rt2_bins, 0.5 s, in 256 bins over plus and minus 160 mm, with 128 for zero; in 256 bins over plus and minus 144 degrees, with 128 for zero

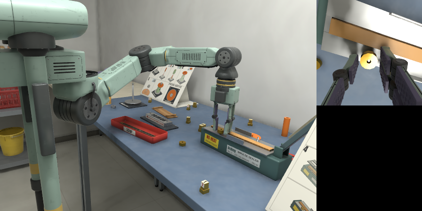R 671 -207 948, 0 0 -100, 30 -95 0, 33. Base. Camera 17 -745 1246, 55 79 -27, 82 -56 2

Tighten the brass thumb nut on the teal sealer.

0 128 128 128 128 128 182 220 128 128 128
